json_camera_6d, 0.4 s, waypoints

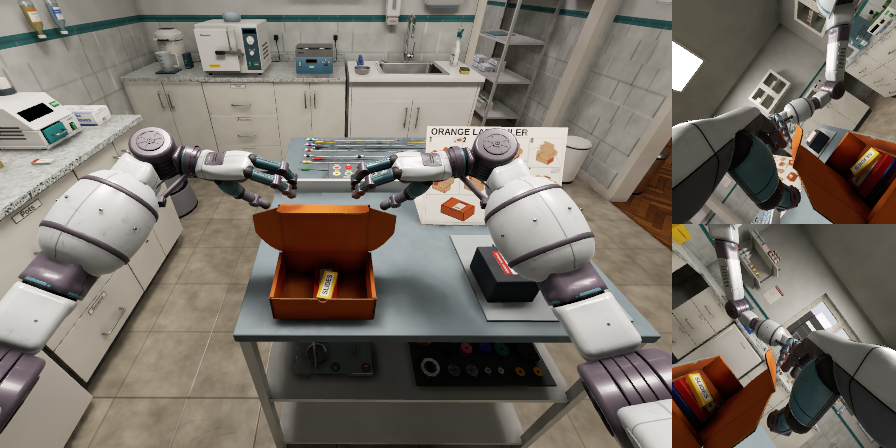R 83 -60 680, -66 43 62, -75 -30 -59, 71, tips 21 12 153, 30 104 154, 6 103 154. L -134 -61 682, 66 44 61, -74 29 60, 70, tips 21 -13 153, 30 -103 155, 5 -103 154. Base. Head 0 38. Camera 1456, 0 -79 -62
{"right": {"position": [0.083, -0.060, 0.680], "rotation": [0.070, 0.852, -0.519, -0.748, -0.300, -0.592], "gripper": 0.071, "thumb": [0.021, 0.012, 0.153], "index": [0.030, 0.104, 0.154], "middle": [0.006, 0.103, 0.154]}, "left": {"position": [-0.134, -0.061, 0.682], "rotation": [-0.086, 0.852, -0.516, -0.744, 0.289, 0.602], "gripper": 0.070, "thumb": [0.021, -0.013, 0.153], "index": [0.030, -0.103, 0.155], "middle": [0.005, -0.103, 0.154]}, "base": [0.000, 0.000, 0.000], "head": [0.001, 0.664]}

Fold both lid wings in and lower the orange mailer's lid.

{"right": {"position": [0.080, -0.043, 0.693], "rotation": [0.065, 0.847, -0.527, -0.756, -0.303, -0.580], "gripper": 0.071, "thumb": [0.021, 0.012, 0.153], "index": [0.030, 0.103, 0.154], "middle": [0.005, 0.103, 0.154]}, "left": {"position": [-0.130, -0.044, 0.693], "rotation": [-0.084, 0.849, -0.521, -0.748, 0.292, 0.596], "gripper": 0.070, "thumb": [0.021, -0.013, 0.153], "index": [0.030, -0.103, 0.155], "middle": [0.005, -0.103, 0.154]}, "base": [0.000, 0.000, 0.000], "head": [0.001, 0.664]}
